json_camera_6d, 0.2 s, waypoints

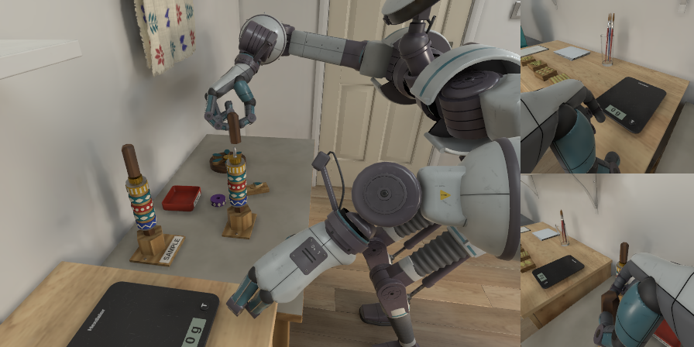R -66 -107 786, 20 98 0, -94 19 -27, 10, tips 27 36 133, 27 77 135, 9 56 79. L -2 187 517, -33 58 74, 69 -38 61, 36, tips 23 -19 141, 23 -97 143, 8 -54 93. Camera 605, -2 -86 -50
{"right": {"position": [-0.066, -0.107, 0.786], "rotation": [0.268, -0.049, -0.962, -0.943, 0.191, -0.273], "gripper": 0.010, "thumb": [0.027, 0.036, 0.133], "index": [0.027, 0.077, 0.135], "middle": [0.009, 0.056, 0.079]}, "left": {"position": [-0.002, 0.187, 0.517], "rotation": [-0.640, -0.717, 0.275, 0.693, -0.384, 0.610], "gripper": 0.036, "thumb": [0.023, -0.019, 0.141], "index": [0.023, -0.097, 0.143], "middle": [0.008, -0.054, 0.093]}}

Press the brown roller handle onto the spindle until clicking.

{"right": {"position": [-0.067, -0.102, 0.788], "rotation": [0.298, -0.043, -0.954, -0.934, 0.192, -0.300], "gripper": 0.000, "thumb": [0.029, 0.056, 0.124], "index": [0.031, 0.057, 0.124], "middle": [0.009, 0.056, 0.079]}, "left": {"position": [-0.002, 0.187, 0.517], "rotation": [-0.640, -0.717, 0.275, 0.693, -0.384, 0.610], "gripper": 0.036, "thumb": [0.023, -0.019, 0.141], "index": [0.023, -0.098, 0.144], "middle": [0.008, -0.055, 0.093]}}
